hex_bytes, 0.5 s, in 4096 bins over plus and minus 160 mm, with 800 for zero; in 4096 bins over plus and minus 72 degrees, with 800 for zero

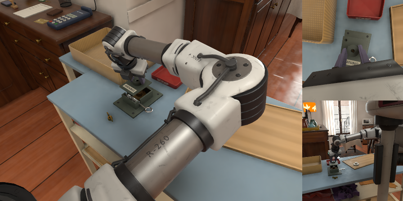R -76 475 605, 14 91 39, 93 1 -36, 34. Base. Camera 576, -3 70 72, 100 5 0

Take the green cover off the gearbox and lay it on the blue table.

6C73386EB87C7F3701FF3800800800
